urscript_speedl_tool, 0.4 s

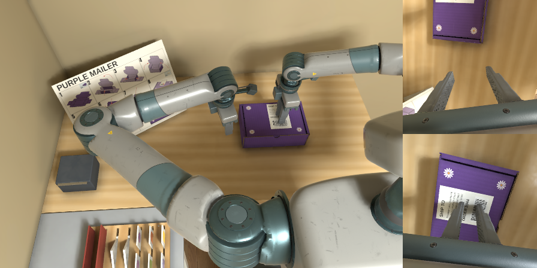R 262 993 741, 0 100 1, 11 1 -99, 26. L 50 905 659, 6 97 22, 28 19 -94, 71. Base. Camera 1081, -3 83 56, 100 3 0

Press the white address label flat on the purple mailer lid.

speedl(in_tool([0.028, 0.005, -0.093, 0.02, -0.01, -0.05]), a=5) # right
rq_move(201) # right
speedl(in_tool([-0.001, -0.002, 0.002, 0.00, 0.00, 0.00]), a=5) # left
rq_move(115) # left
set_base([0.000, 0.000, 0.000])
